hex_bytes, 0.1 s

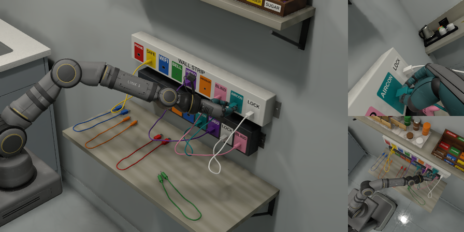R 214 857 1371, 75 18 64, 61 18 -77, 0, tips 8 34 102, 13 54 105, 6 38 53. Base. Camera 1139, 2 55 83, 100 -3 0

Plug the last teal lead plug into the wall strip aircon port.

800800800800800800FFF800800800800800800800800800800800800
